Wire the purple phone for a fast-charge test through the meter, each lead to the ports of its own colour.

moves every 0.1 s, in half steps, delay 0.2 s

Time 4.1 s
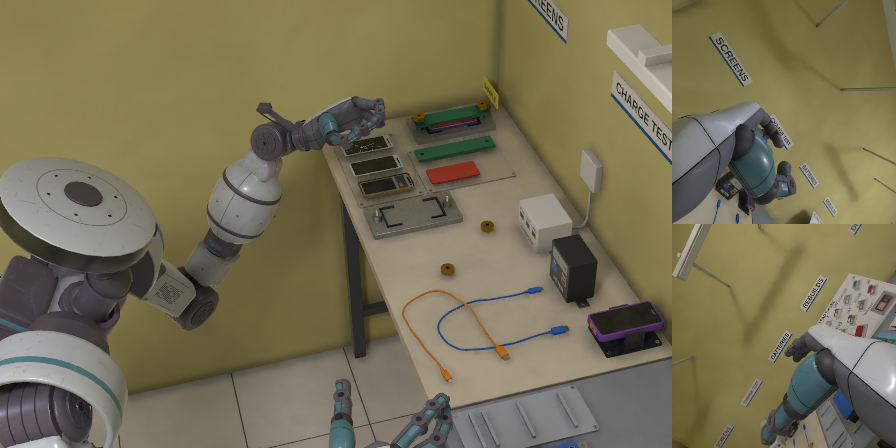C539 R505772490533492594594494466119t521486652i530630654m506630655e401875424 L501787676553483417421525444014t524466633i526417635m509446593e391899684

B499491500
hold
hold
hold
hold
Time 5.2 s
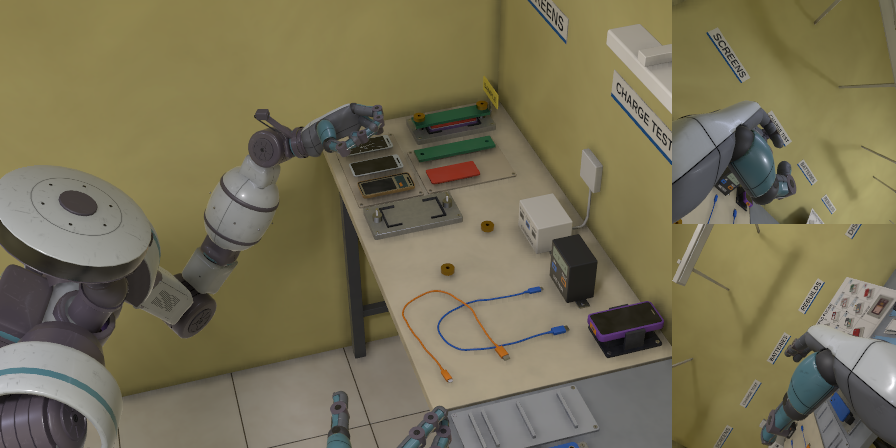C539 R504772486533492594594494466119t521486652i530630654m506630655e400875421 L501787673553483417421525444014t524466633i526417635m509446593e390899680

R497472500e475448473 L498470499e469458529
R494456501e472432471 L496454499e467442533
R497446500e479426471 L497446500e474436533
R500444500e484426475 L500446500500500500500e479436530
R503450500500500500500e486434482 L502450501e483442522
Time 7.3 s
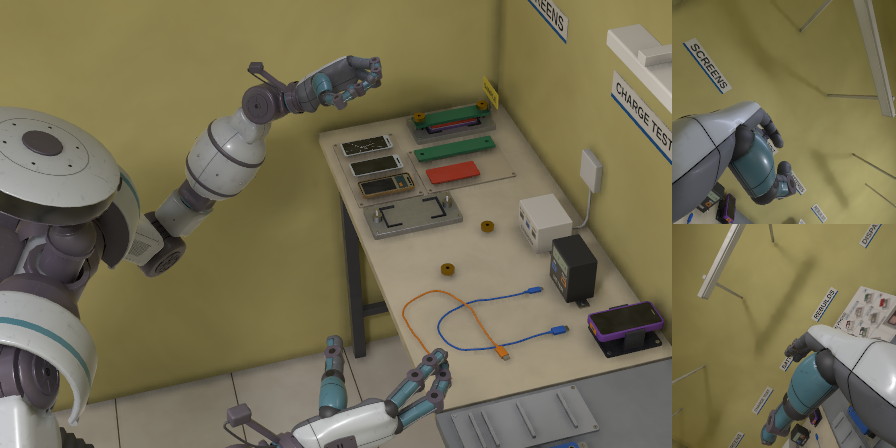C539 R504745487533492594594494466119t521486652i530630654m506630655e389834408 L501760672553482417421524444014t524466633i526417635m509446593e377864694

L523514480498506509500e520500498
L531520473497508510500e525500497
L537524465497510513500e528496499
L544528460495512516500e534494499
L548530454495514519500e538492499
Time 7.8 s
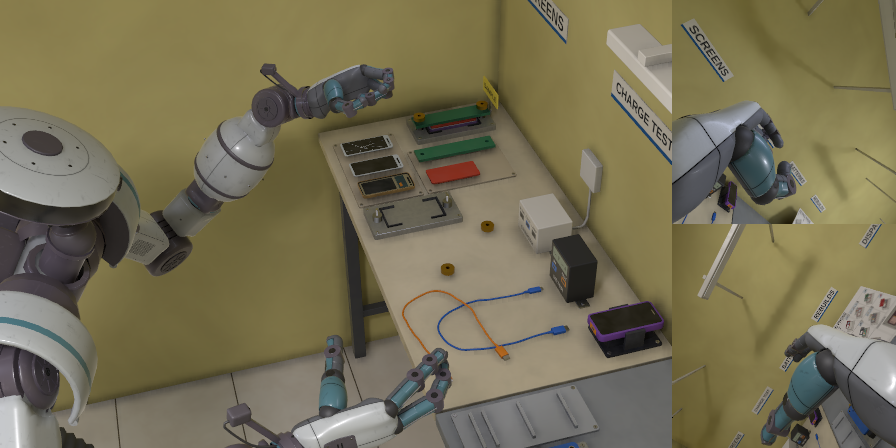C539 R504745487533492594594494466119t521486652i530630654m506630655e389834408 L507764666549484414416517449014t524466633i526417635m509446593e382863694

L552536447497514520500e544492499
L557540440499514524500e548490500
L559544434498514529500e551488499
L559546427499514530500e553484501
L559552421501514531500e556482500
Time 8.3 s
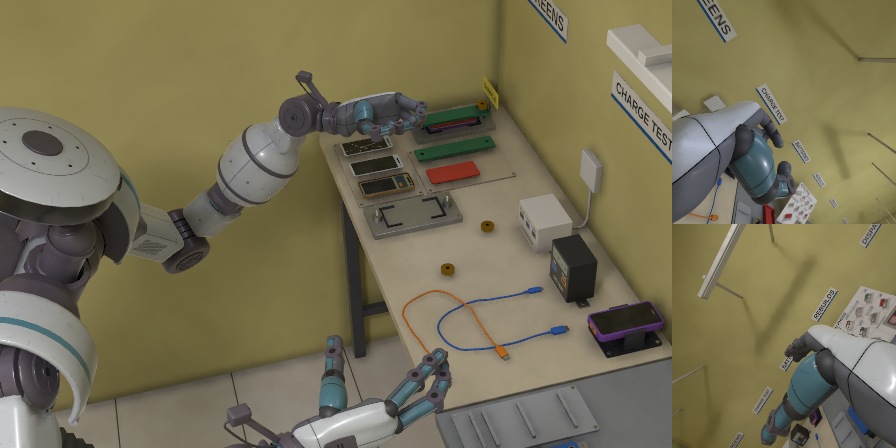C539 R504745487533492594594494466119t521486652i530630654m506630655e389834408 L521774651540490409408498460014t524466633i526417635m509446593e394861693

L560556417501514534500e560480498
L559562414503512535500e562476498
L556566412506512538500e562472498
L550570413509510540500e564468499
L548572416511506541500e564466499
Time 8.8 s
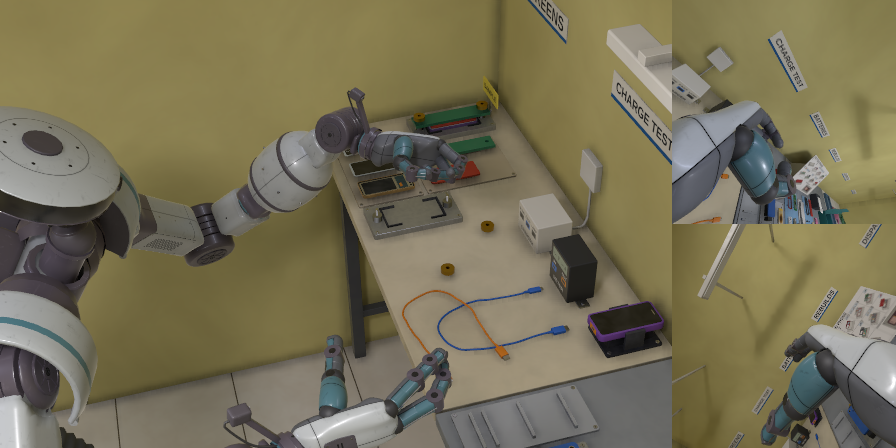C539 R504745487533492594594494466119t521486652i530630654m506630655e389834408 L537792627528503404410467473015t524466633i526417635m509446593e409856692

L545576419514504541500e565462498
L542580424518502542500e565458498
L536582431521498542500e564454499
L531584441524494541500e561454500
L528584454526492538500e560450498
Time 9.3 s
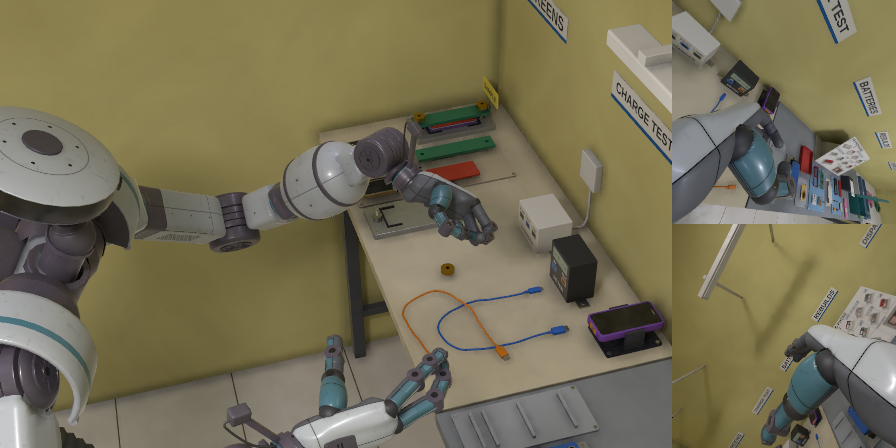C539 R504745487533492594594494466119t521486652i530630654m506630655e389834409 L547811608521522405424442470015t524466633i526417635m509446593e426847691

L526582467527488537500e558448497
L522580479531484535500e555446497
L519578492534482531500e554446496
L518570504533480529500e551444497
L517564514533476526500e549444495
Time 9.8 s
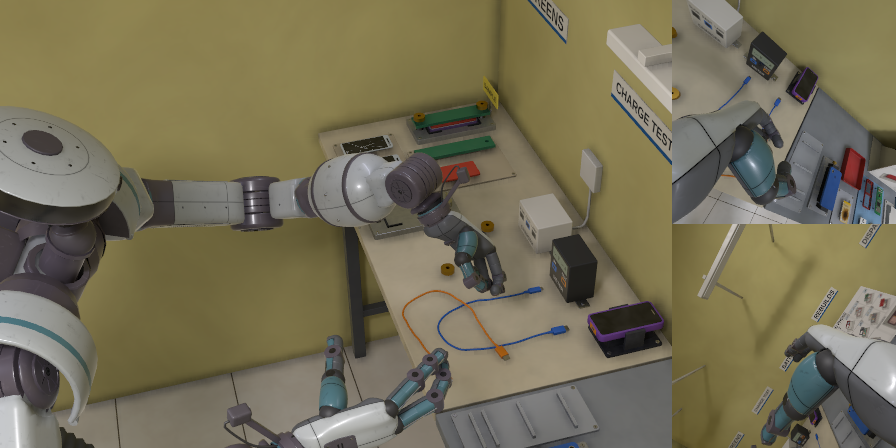C539 R504745487533492594594494466119t521486652i530630654m506630655e389834408 L553836601519554418452432444015t524466633i526417635m509446593e440834690

L517554524534474521500e545444494
L517548531535474517500e543444493
L516538535535474514500e539446492
L516530538533474510500e537446491
L515522542532474507500e535446491
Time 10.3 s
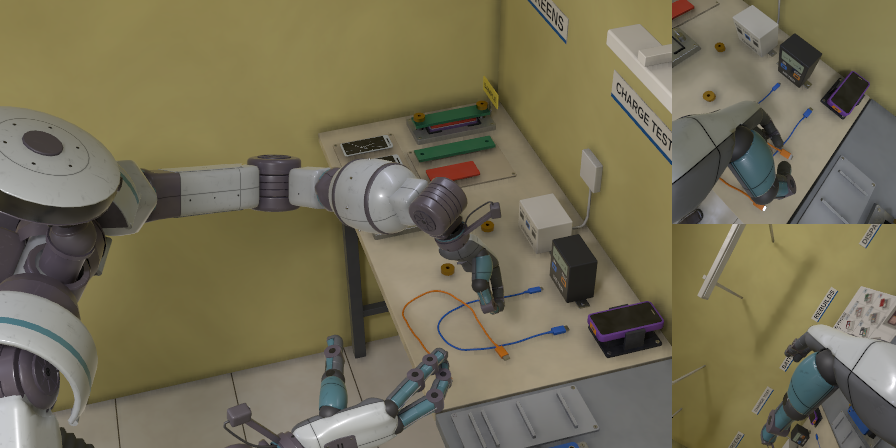C539 R504745487533492594594494466119t521486652i530630654m506630655e389834408 L557849608524577440477445420015t524466633i526417635m509446593e451820689

L514516547532474505500e532448492
L513508551532474502500e529450492
L514502554528474499500e526450492
L514496554527476498500e521456493
L512492553526478495500e516460495
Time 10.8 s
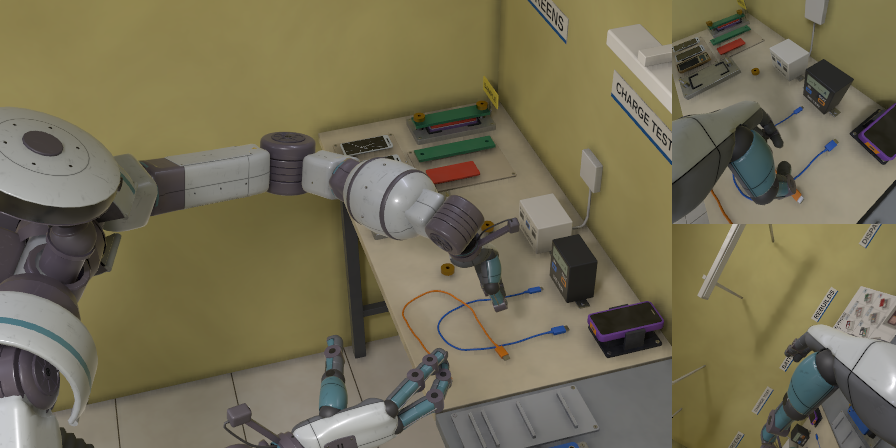C539 R504745487533492594594494466119t521486652i530630654m506630655e389834408 L561854622532590470499469405015t524466633i526417635m509446593e459807688

L511490551526480495500e518460494
L508488549524480496500e514464495
L507484546521482496500e511468496
L506486541516484495500e510472497
L506486535515488494500e507478498
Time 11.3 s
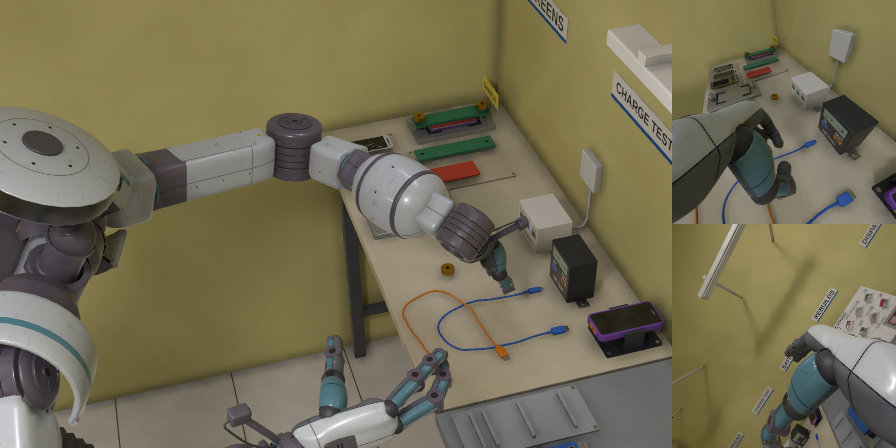C539 R504745486533492594594494466119t521486652i530630654m506630655e389834408 L564851637539592497516490402015t524466633i526417635m509446593e462797687

L504486531514490495500e507480498
L503488522511492496500e504484498
L502494517507494498500e505488496
L503496510506496499500
L501498506
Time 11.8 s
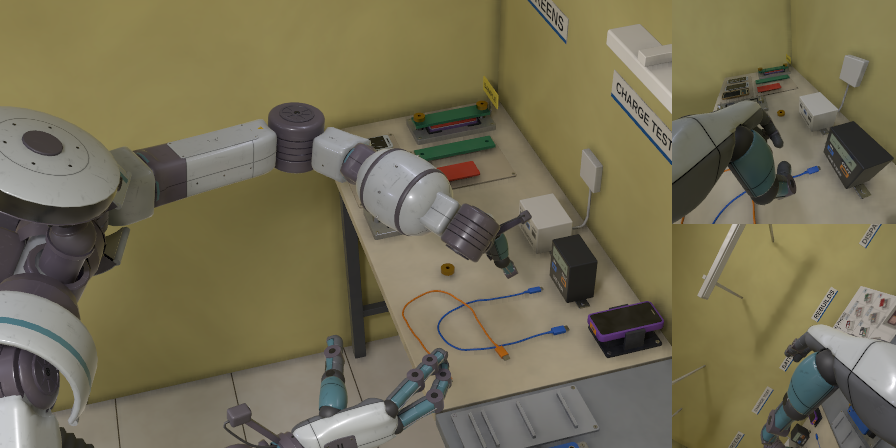C539 R504744487533492594594494466119t521486652i530630654m506630655e389834409 L566848645543590510524499403015t524466633i526417635m509446593e464792686

hold
hold
hold
L513520500501500496500t500499500
L526542500502500491500t500497499i500502499m500500499
L540568501501502488500t500499500i500501500m499500500
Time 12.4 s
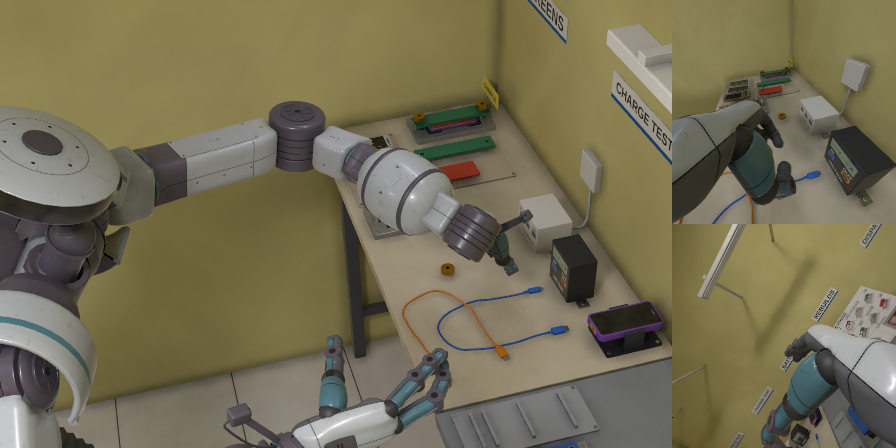C539 R504745487533492594594494466119t521486652i530630654m506630655e389834409 L566847645543590511525500403015t524466633i526417635m509446593e464793686

L548576500504502485500t500499499i500502499m500500499e511534473
L544574502504502485500t500497499i500503499m500500497e511530473
L538564499503502487500t500501500i500500501m500500501e510526475
R498500499 L524548501502502491500i500499501
L513536500m500500502
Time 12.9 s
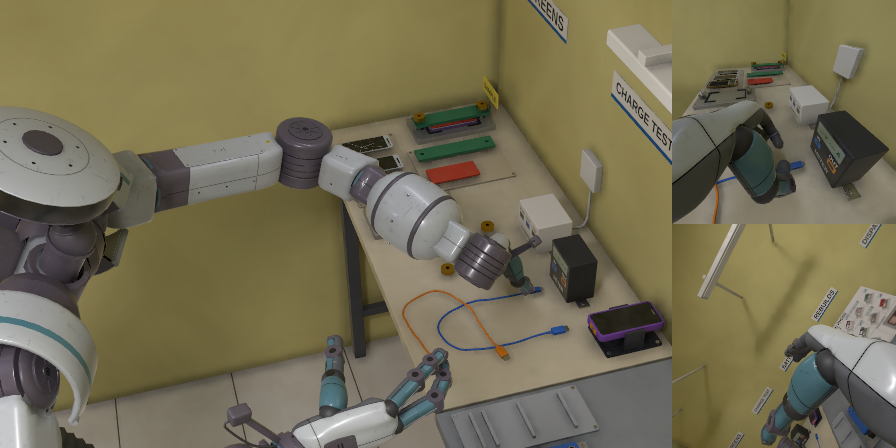C539 R504745487533492594594494466119t521486652i530630654m506630655e389834408 L577865646552585513524500403010t524463632i526420634m508446591e467801679

L506528502
L504524501
L502516501
hold
L500506500
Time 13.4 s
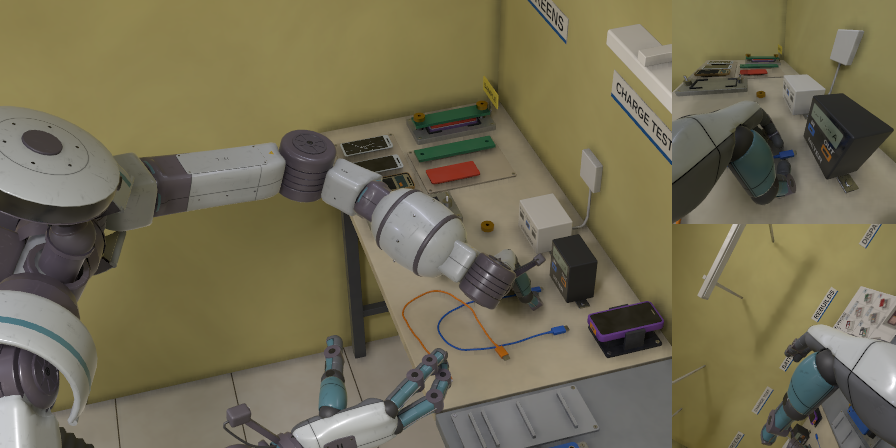C539 R504745486533492594594494466119t521486652i530630654m506630655e389834409 L580873646554583513523500403013t525465632i526418635m508446593e467804677

L500506500500500500500t499500501
hold
Li499500500
hold
Lt499501501
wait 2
L502506501t499499501i500501500
Lt499496500i500505500
hold
L502506501i501505500
Li500505500
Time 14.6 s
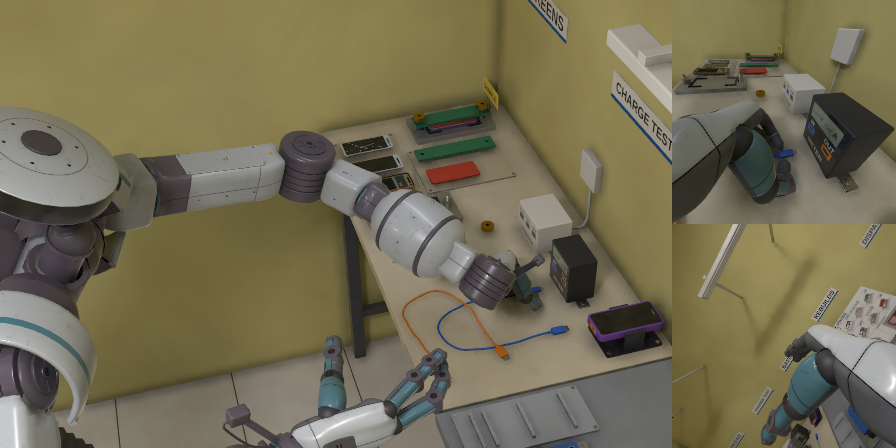C539 R504745486533491594594494466119t521486652i530630654m506630655e389834409 L580873646555583513523500403008t525463633i526422635m508446593e467804677

hold
Lt499498500i500505500
Lt499497500i500505500
Lt499496500i500505500
Lt499496501i500505500
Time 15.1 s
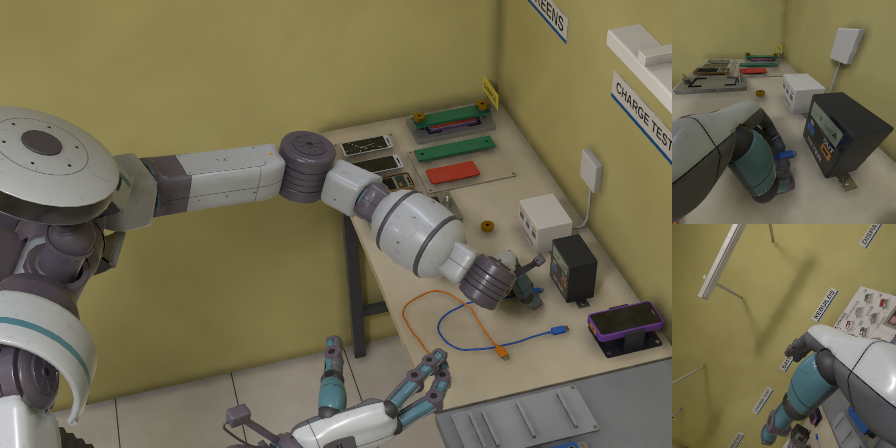C539 R504745486533491594594494466119t521486652i530630654m506630655e389834409 L580873646555583513523500403004t525461633i527428635m508446593e467804677

Lt499496501i500505500
Lt499500500i500501499
Lt500498499i501503498m500500499
Lt500496498i501504497m500501496
L500504500t500494498i501506497
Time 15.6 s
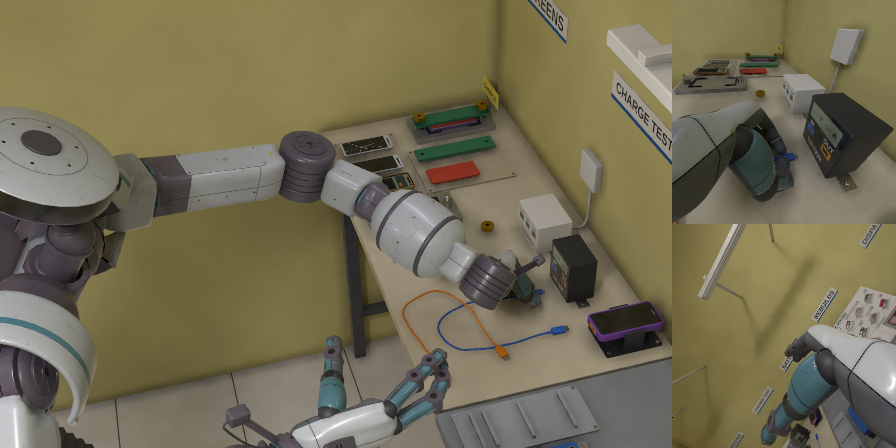C539 R504745486533491594594494466119t521486652i530630654m506630655e389834409 L580873646555583513523500403000t525459633i527432636m508446593e467804677

L499496502m500500496
L497488500t500493498i501507497m500500496
L490476497m500500496
L481468495t500496498i501505497m500500496e495482516
L472462496t500496498i501504497m500500496e493478522
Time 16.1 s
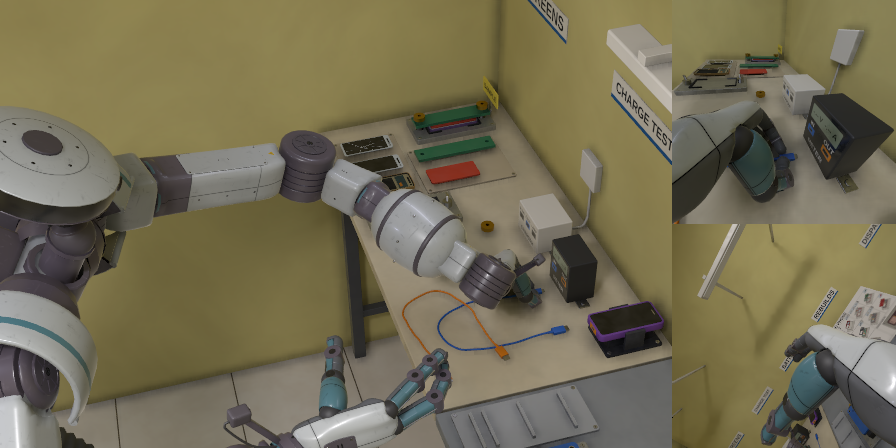C539 R504745487533492594594494466119t521486652i530630654m506630655e389834409 L580871646554583513523500403000t525458633i527432636m509446587e467804678

L472460501500498500500
L479460511500494503500m500499498
L492464524499492504500t500495498i501505497m500499498
L514482524499494504500i501506497m500499498
L530500521500496503500t500496499i501504498m500499498
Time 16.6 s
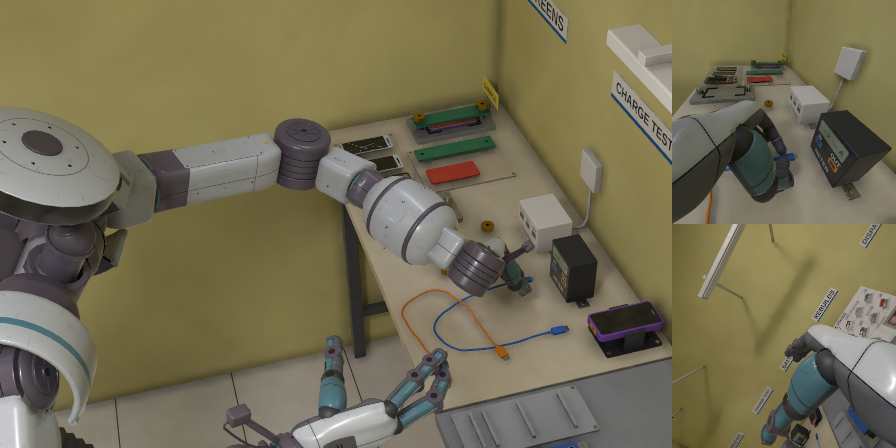C539 R504745486533491594594494466119t521486652i530630654m506630655e389834408 L574861647554583514526500403000t525458633i527432636m509446582e465799683

L536510513m500499500
L531510509e512498481
L519506505m500500501e509496489
Lt501495498i501505497
Lt500496498i500504498m500500499
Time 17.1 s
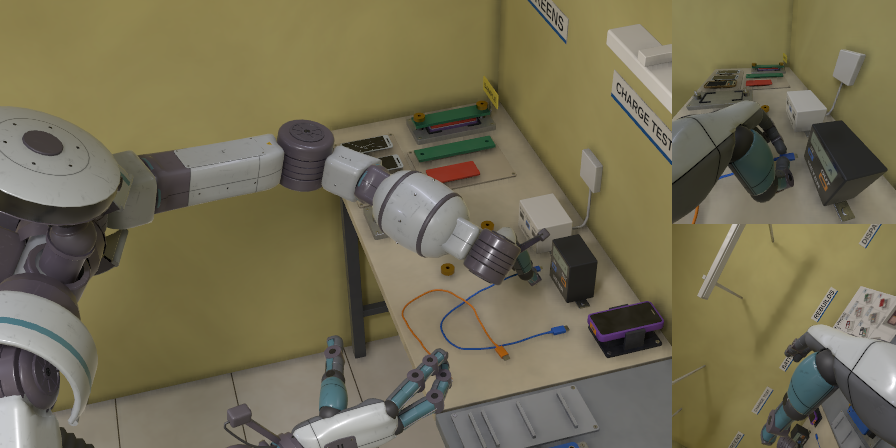C539 R504745486533492594594494466119t521486652i530630654m506630655e389834408 L581862651552584516528501404000t524458633i528432636m509444581e468799679

hold
Lm500501500
hold
Lm500500501
hold
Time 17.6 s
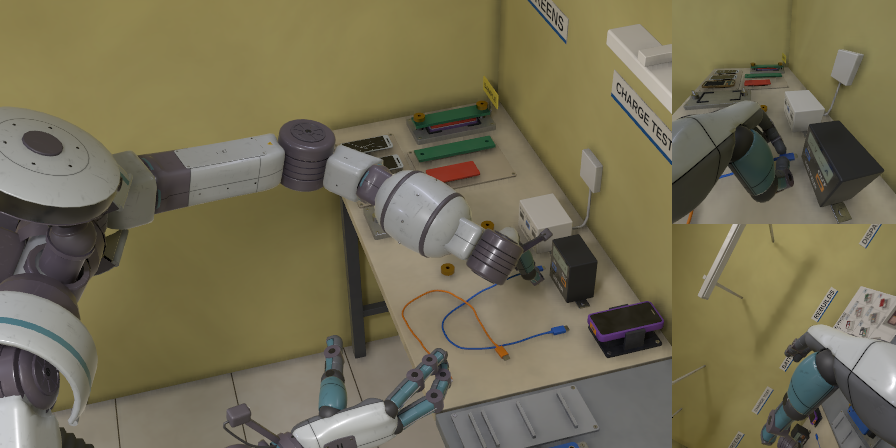C539 R504745486533492594594494466119t521486652i530630654m506630655e389834408 L581861651552584516528501404000t524458633i527431636m509445581e468799679

hold
L507502501498498503500
L515504504496494505500
L519506505495494506500
L518506506498494506500
L515502504
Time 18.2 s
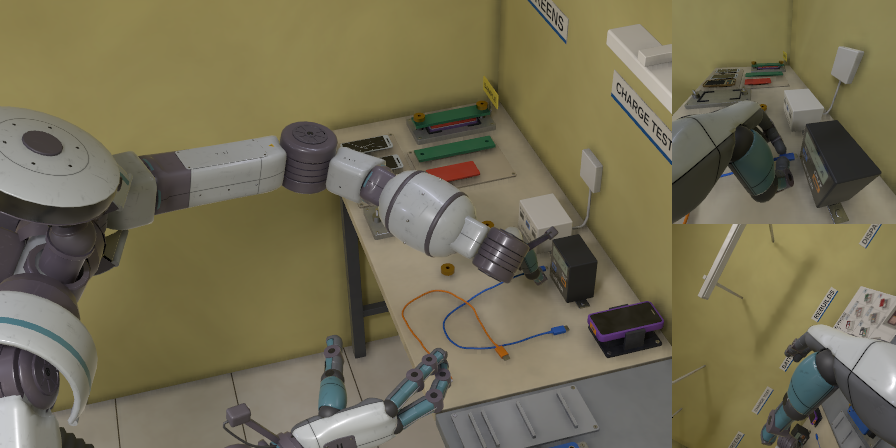C539 R504745486533492594594494466119t521486652i530630654m506630655e389834408 L584863652548586515531499405000t524458633i527431636m509445581e470799676

L510500503
L508500503
L507500501
L506500499
L504500501
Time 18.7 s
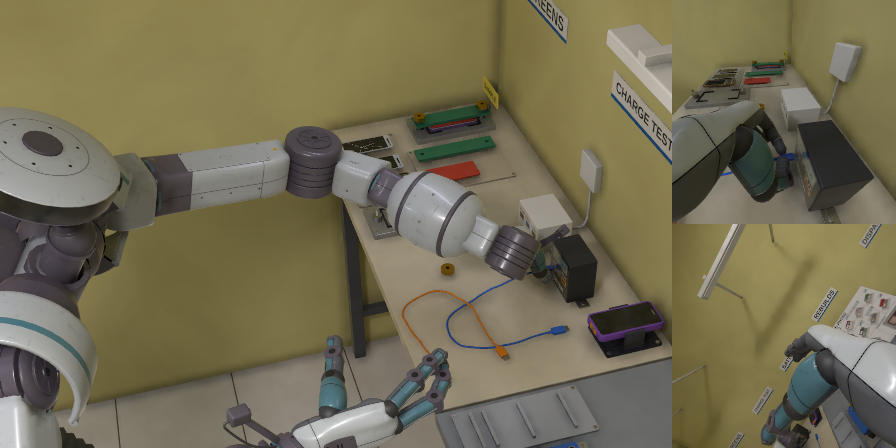C539 R504745486533492594594494466119t521486652i530630654m506630655e389834408 L586863652547587516532500405000t524458633i527431636m509445581e471799673

L504500501
Lt501496498i501505497
Li501506497m500500499
L502500501t502495498
Lt502494498i501507496m500500498
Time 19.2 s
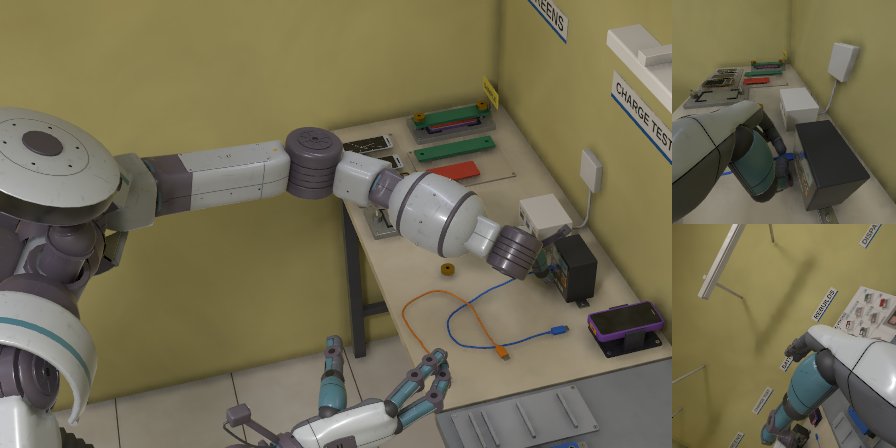C539 R504745486533492594594494466119t521486652i530630654m506630655e389834408 L587863652548587516532500405000t524458633i527431636m509445581e472799672

hold
Lt502493497i502508495
hold
hold
Li501508496
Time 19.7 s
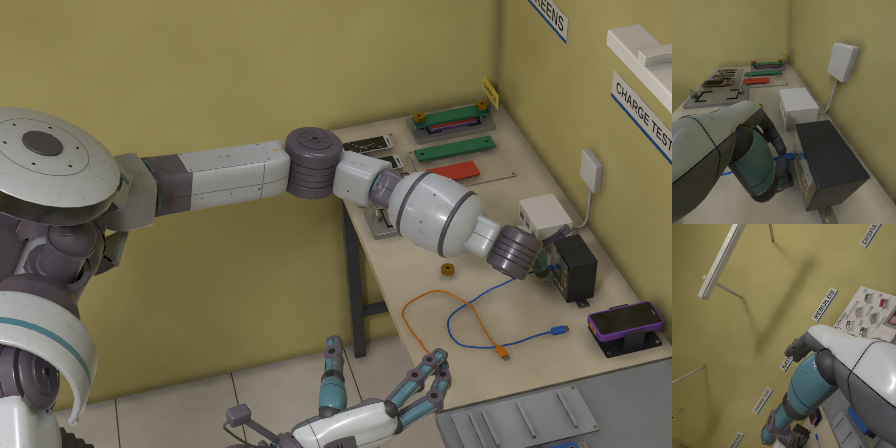C539 R504745486533492594594494466119t521486652i530630654m506630655e389834408 L587863653548587516532500405000t524458633i528432636m509445579e472799672

L504500501t502487494i502513492m500500501
L507500501t504479489i504521486m500500502
L508500499t505475486i506524483m500500501
L510502500t505474486i506525483m500500499
L511502499i506526482
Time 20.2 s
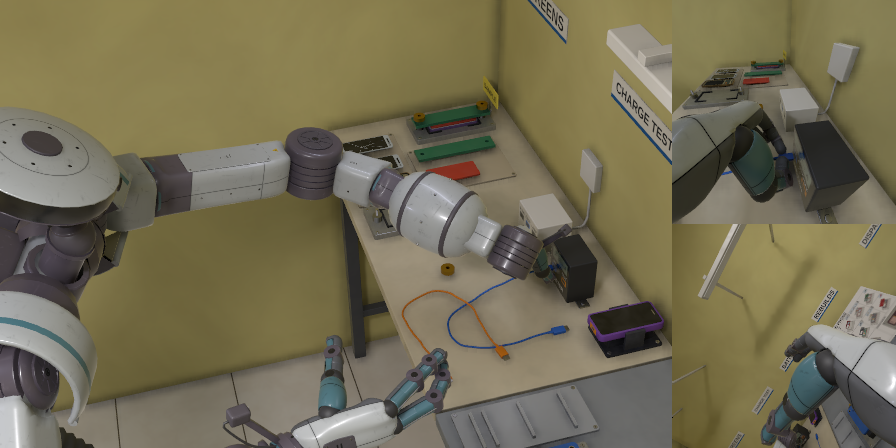C539 R504745486533491594594494466119t521486652i530630654m506630655e389834408 L587863653547587516532500405000t524457633i527431637m509445580e472799672

L513502500i506526481
L512502501t505476486
L510500500
L513500500
L514500501
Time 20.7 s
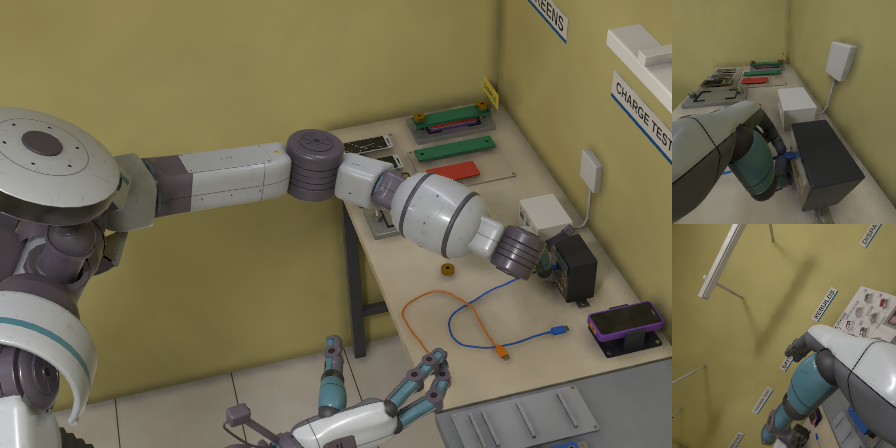C539 R504744486533491594594494466119t521486652i530630654m506630655e389834408 L588863653547587516533500405000t523456633i527431638m509445579e472799670

L514500501
hold
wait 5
L510500500t503487494i503515492
L506500499t501500500i500501500
L504502498t500501500i500499500
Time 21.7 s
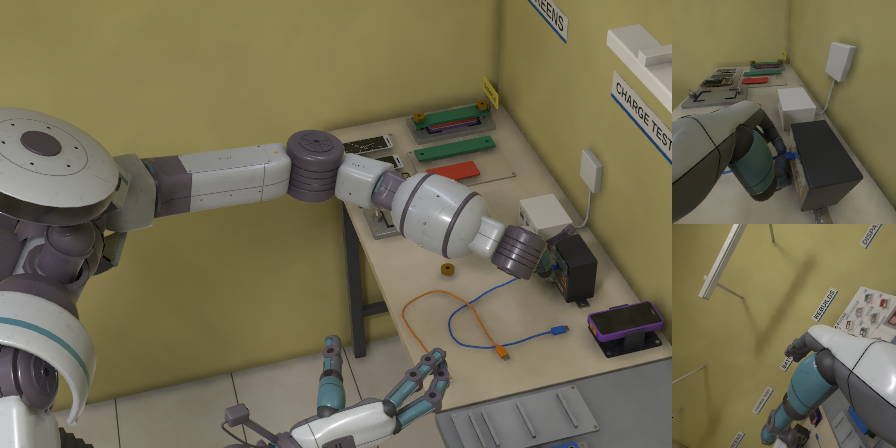C539 R504744486533491594594494466119t521486652i530630654m506630655e389834408 L588863653547587516533500406000t522455633i527430638m509445579e473799670

L502502494
L499500492499500502500t500502500i500499500e502492497
L497494490t500502500i500499500
L496482492t500505500i499496499m500500501
L491472493t501501500i500498498m500501504
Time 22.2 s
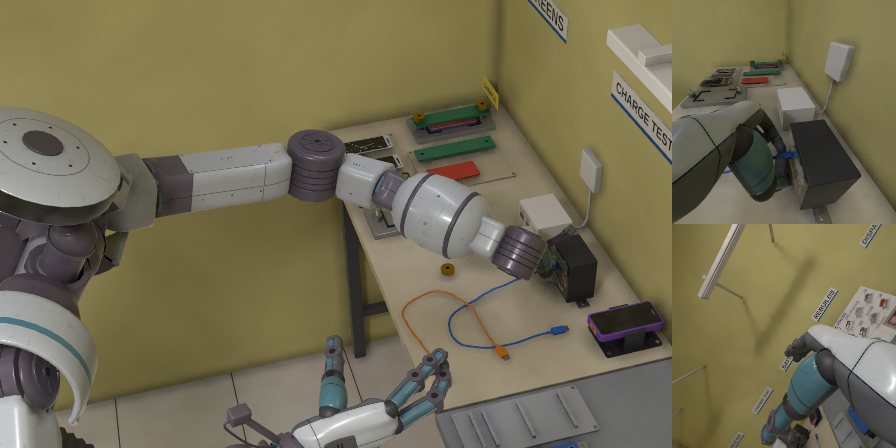C539 R504745486533492594594494466119t521486652i530630654m506630655e389834409 L589862652547587516533499405000t522457633i527428638m509445579e473798670

L475464493t501504500i500496497m500501506
L461468488t501506500i500494498m500500507
L455480463499502502500t501510501i499492499m500500507e492492519
L459490432499504504500t500507501i499495500m500500507e501496498
L474504406501506506500t500503500m500500505e516504469
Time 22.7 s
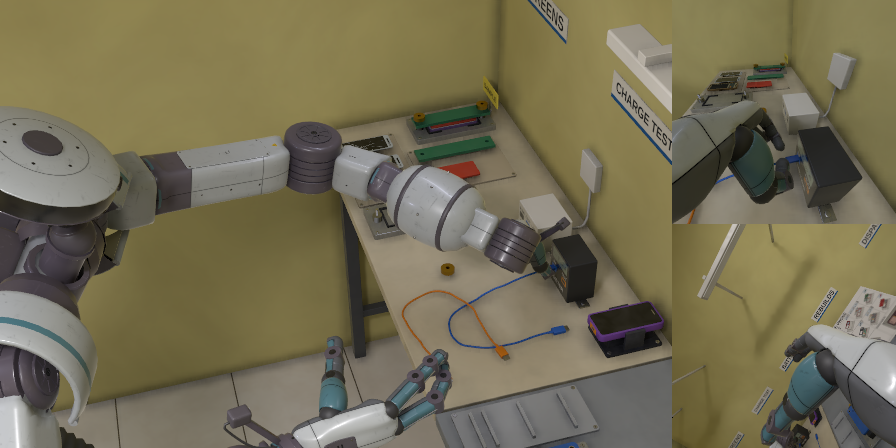C539 R504745486533491594594494466119t521486652i530630654m506630655e389835408 L583855649547587515532499405010t523463633i526421635m509446586e471796675

L491514394499508507500t500499500m500500503e526510447
L500522393499508507500e529514437
L502520403498506506500m500500501e526512437
L502516423499506504500e521510448
L502510446499504504500e514506463
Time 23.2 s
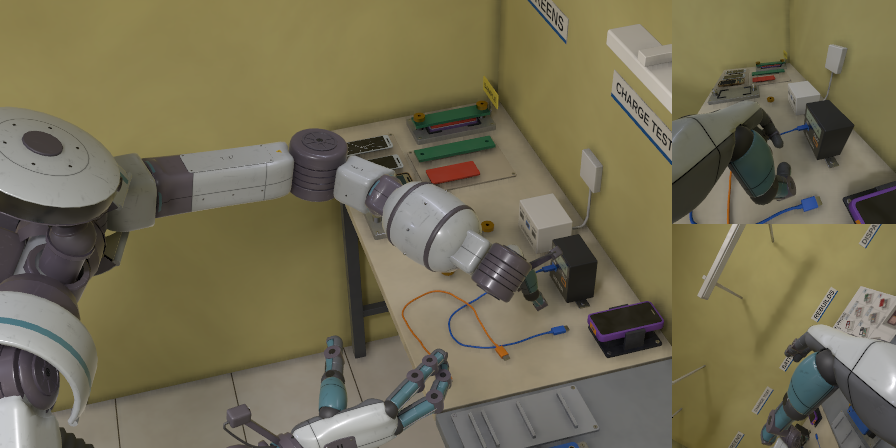C539 R504745486533492594594494466119t521486652i530630654m506630655e389834408 L578858622544589512526500403015t524467633i526417636m509446592e476798663

L499506472
hold
hold
hold
L500500500
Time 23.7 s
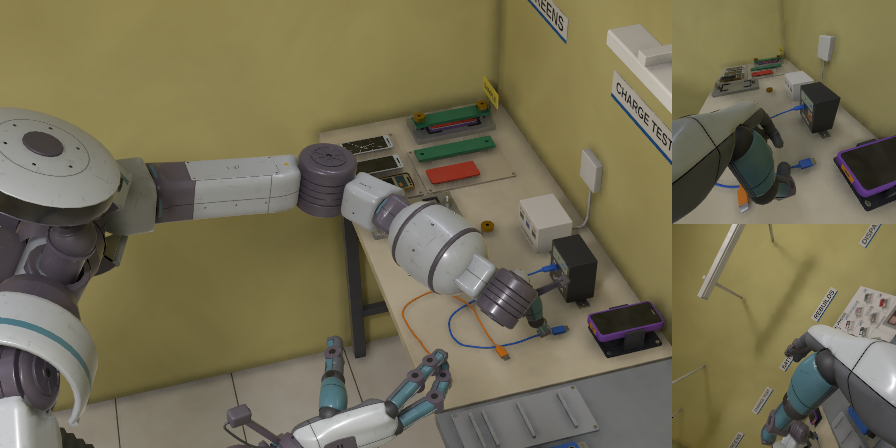C539 R504745486533492594594494466119t521486652i530630654m506630655e389834408 L578860615542590511524500403015t524467633i526417636m509446593e478799658

hold
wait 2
L514516501502502494500t500498500i500501500
L527532501504502485500t501498499i501503499
L536544500504500482500t500499500i500501500
L536546500504500482500
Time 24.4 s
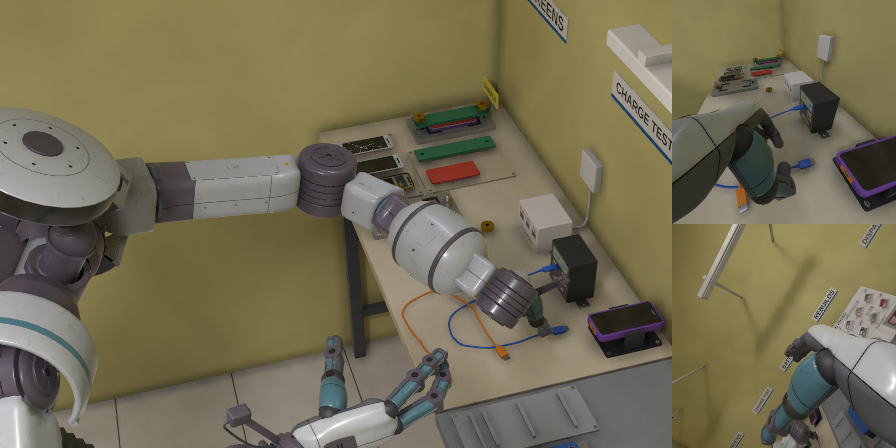C539 R504745486533492594594494466119t521486652i530630654m506630655e389835408 L580861615545589511524500403014t524466634i526417636m509446593e478801656

L527540501504500488500
L514532501503500492500e501510486
L506526499
L503524500
L502516501
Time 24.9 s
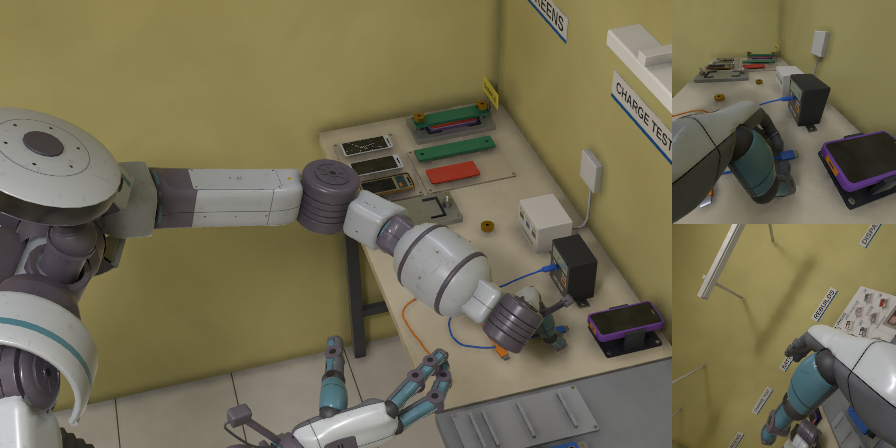C539 R504745486533492594594494466119t521486652i530630654m506630655e389834408 L587871615554583514524500403013t524466633i526418636m509446593e479805651

L502512501
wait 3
L503508502
L506506502i500502500
L506504502t500497500i501505500
Lt500497501
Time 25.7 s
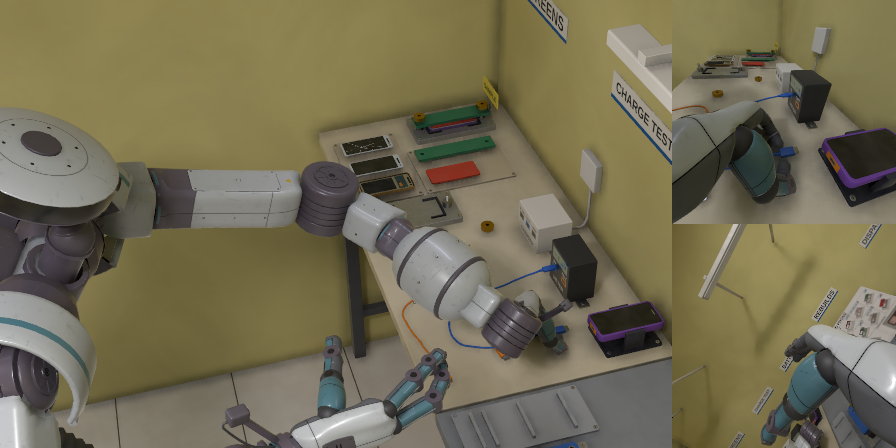C539 R504745486533491594594494466119t521486652i530630654m506630655e389835408 L587872615554583513524500403013t524465633i526419635m509446593e479806651

Lt500497501i501505500
Lt499497501i500505500
Lt499498500i500505500
Lt499497500i500505500
Lt499496500i500505500
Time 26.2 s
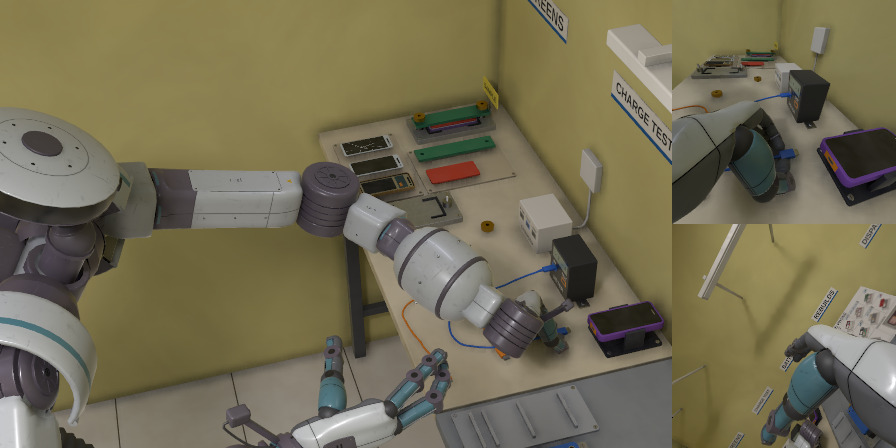C539 R504745486533491594594494466119t521486652i530630654m506630655e389834408 L588872615554583513524500403006t525462633i527426635m509446593e479806651

Li500502500
Lt499499499i500501499
Lt500497498i501503497m500500497
Lt500494497i501506496m500501496
hold
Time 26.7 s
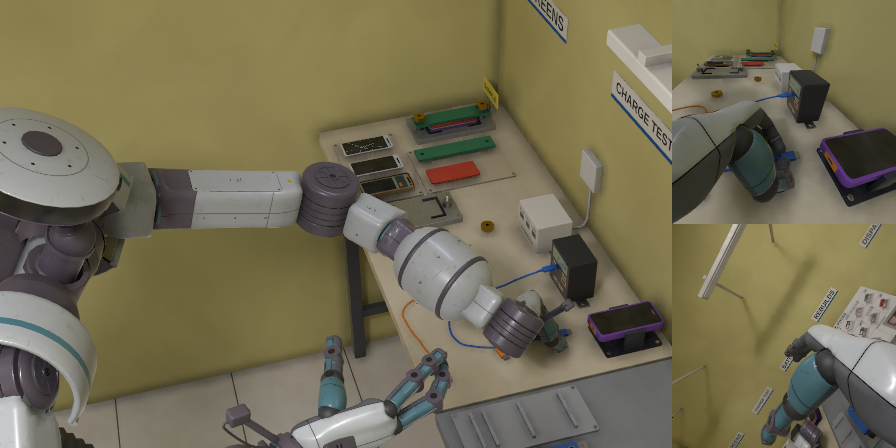C539 R504745486533491594594494466119t521486652i530630654m506630655e389834408 L588872615554583513524500403002t525460633i527429636m509446593e479806651

L500496503t500493498i501507497m500500496
L498488503m500500496
L487474500t500494498i501506497m500500496
L475466496t500497499i501504498m500500496
L468460498m500500496
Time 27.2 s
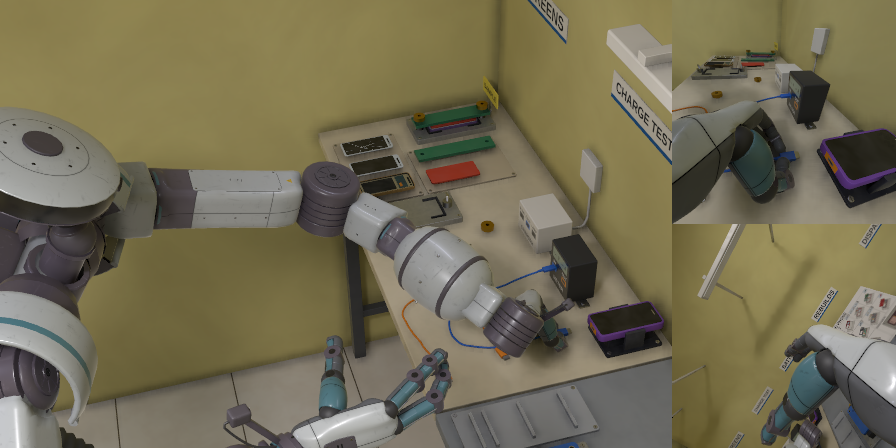C539 R504745486533492594594494466119t521486652i530630654m506630655e389834408 L587871615554583513524500403002t524460633i527429635m509446586e479805652

L465462509e491480538
L470466532t501496499i501505498m500499497e485478552
L473474558t501495498e478482561
L476478583499498502500t501494498i501506497m500499498e468486574
L478478597t500496499i500504498m500499498e464482579
